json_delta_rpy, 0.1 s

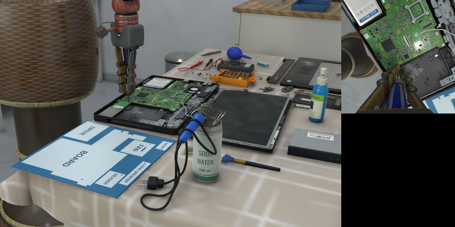R 325 -303 62, 0 0 -100, 63 -77 0, 11. Base. Camera 416 -1443 457, 2 92 -39, 100 -2 1

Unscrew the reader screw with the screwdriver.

{"arm": {"position": {"x": 0.1, "y": 0.5, "z": 0.0}, "rotation": {"roll": 0.2, "pitch": 0.0, "yaw": 12.0}, "grip": 0.01}}
